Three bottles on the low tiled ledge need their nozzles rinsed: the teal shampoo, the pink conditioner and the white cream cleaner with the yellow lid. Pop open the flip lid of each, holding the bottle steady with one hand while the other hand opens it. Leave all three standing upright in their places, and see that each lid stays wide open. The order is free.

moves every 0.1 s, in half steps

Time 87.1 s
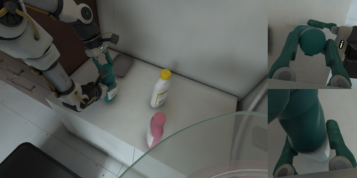C552 R479628358541546579588501453043e445527306 L479606358536591480451500413039e409519323

L499490498500500500490
L499484498
L501482497
L501480495
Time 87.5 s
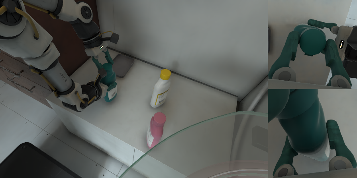C552 R479627359541545579589500454043e445526306 L479605358535592481451500413039e409517323

L505480493
L513480490495500496500
L518480487493500492500
L521486485495500491500
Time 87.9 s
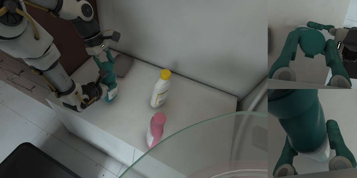C552 R479627358541546579589501453043e446527306 L480603357536591480451500413040e409517323

L526490480495500491500
L527498479495502491500
L525508479494502494500
L524514477494502494500
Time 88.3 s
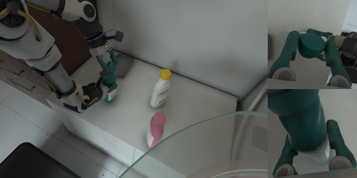C552 R480628358541546579588503453043e446527306 L485603355540589479451501413040e409519322

L521520476494500494500
L514522480
L505522485494498497500
L498516489
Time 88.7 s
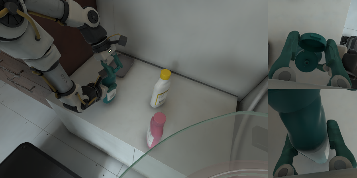C552 R479628358540547579589501454043e446527306 L489606353543587477451502413039e410525321

L497512490496500500518
L496508493
hold
hold
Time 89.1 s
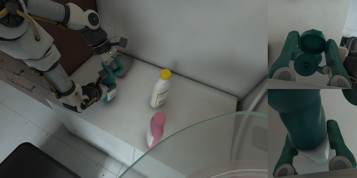C552 R479628358541546579589500454043e446527306 L489607352543587476450501413047e410528321

hold
hold
L496498498500498500504
hold
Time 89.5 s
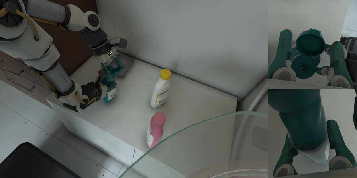C552 R479628358541546579589500454043e445527306 L489608352543587476451500413062e409528321

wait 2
L497496499
hold
L495490499
L493478500
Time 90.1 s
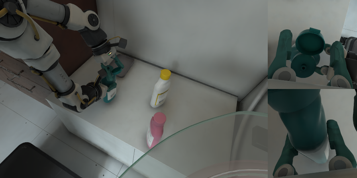C552 R479628358541546579589500454043e445527306 L488607352543587476451500413062e410527321

R500496500500502500500 L490462503
R503496501500504500500 L487450505
R508496502500510500500 L483444507
R514494504500516500500 L483446507
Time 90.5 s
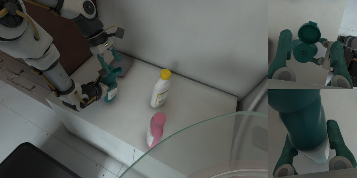C552 R480628359544546577587500450043e445527306 L486598353543587476451500413062e409516323

R517492509501522502500 L483454507
R519492517500524500500 L487464505
R527492526500526500500 L489474504
R538494538500528500500 L491482505
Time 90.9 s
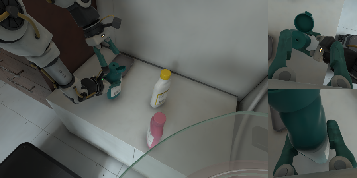C552 R485627363557546569577500436043e445528306 L484592355543587476451500413062e408509323

R554498549502526499500 L491486505
R567502560502524499500 L493486504
R567506556500520500500 L495488503
R552508542500514500500 L496492500
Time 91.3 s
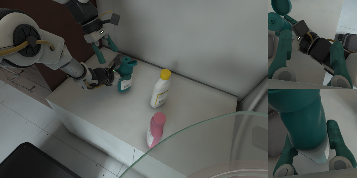C552 R498629374567546559566500425043e449538303 L483590356543587476451500413062e407507324

R529510522 L496494500
R512510509500502500500
R503508501
R499506498
